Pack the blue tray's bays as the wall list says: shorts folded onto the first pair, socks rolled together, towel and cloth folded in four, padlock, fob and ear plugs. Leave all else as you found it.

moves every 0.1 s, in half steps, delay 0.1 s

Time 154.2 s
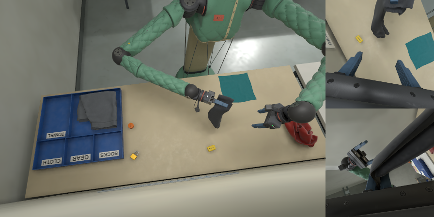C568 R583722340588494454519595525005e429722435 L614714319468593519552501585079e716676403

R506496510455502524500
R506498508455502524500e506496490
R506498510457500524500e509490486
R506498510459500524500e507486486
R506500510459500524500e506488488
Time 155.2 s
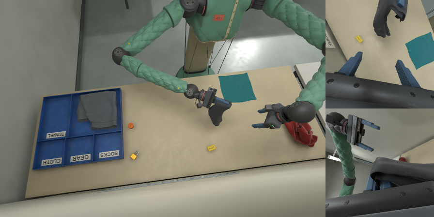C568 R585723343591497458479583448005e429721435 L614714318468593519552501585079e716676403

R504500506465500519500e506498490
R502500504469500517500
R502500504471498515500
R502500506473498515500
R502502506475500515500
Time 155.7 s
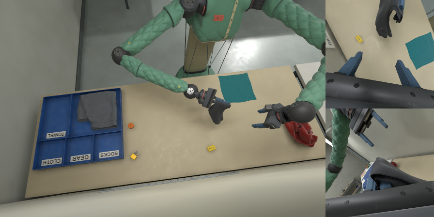C568 R585724344591498459468559426005e429720434 L614714319468593519552501585079e716676403

R502502504476500513500e506508494
R502500504478500511500
R502500504482500511500
R504500504486500509500
R504498502488500506500
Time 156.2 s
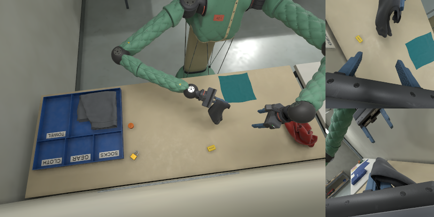C568 R585725344591501459462540416005e428719434 L614714319468593519552501585079e716676403

R502496502490500504500
R500496502492500502500
R502498504496500502500
R502498504
hold
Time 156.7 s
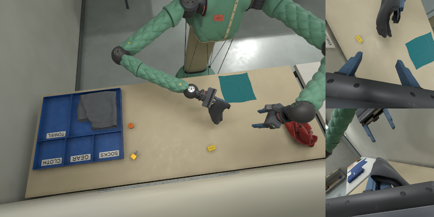C568 R585725344591501459461533414005e428719434 L614714319468593519552501585079e716676403

R502496502
hold
hold
hold
hold
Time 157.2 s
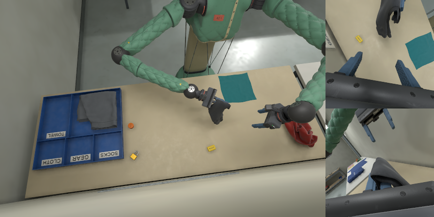C568 R585725344591501459461534414005e428719434 L614714319468593519552501585079e716676403

hold
hold
hold
hold
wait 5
L508504510502494504495
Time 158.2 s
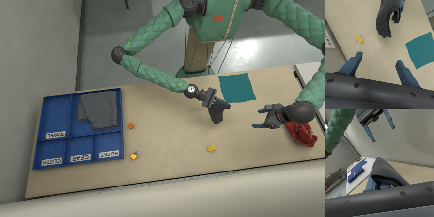C568 R585725344591501459461534414005e428719434 L614714319468593519552501585079e716676403

L513510516502486508500
L519518523502480512500
L521524529505474514500
L521528531505470516500
L515530531505470518500e547536526
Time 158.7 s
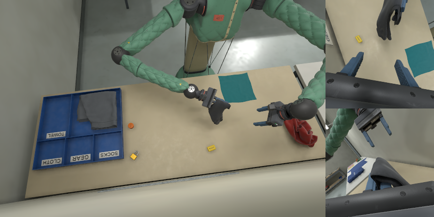C568 R586725344591501459461534414005e428719434 L617718323458589516539502592074e726681408

L511530532505472518500e545536526
L507532532505472516500
L505532530503472516500
L503536532505472516500
L499532532503472516500
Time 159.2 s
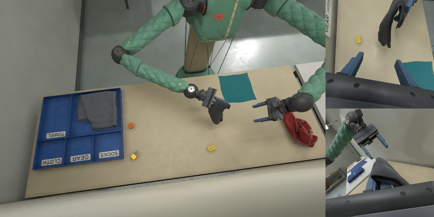C568 R585725344591501459461534414005e428719435 L620728331442581505511502599074e742690418

L495532532501472518500
L491534538497474520500e533536531
L488536542495474520500
L484538545495474520500
L480536545493474520500
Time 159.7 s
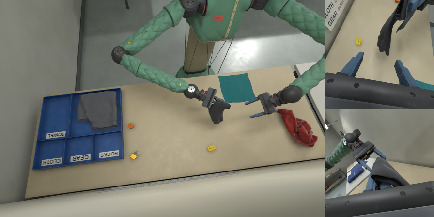C568 R585725344591501459461534414005e428719434 L618739340430570487484502599074e754699429

L476542545493474518500
L474538543495474518500
L471538537495476518500
L471538533495476518500
L473534521495476518500
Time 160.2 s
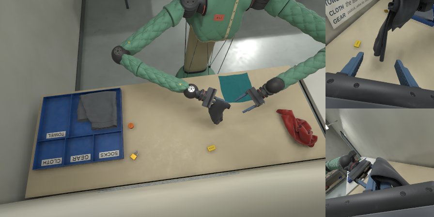C568 R585725344591501459461534414005e428719434 L610750351424555465460503592074e759705435

L472534513495478518500e486588505
L468532501493480518500e476604503
L466526487493486514500e464610499
L469524481494490510500e462590495
L475516481494492506500
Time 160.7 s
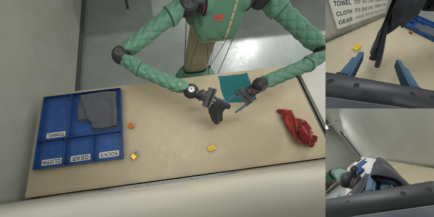C568 R585725344591501459461534414005e428719434 L601759352425541449444500583074e755730437

L484508489494496504500
hold
hold
hold
L502498502
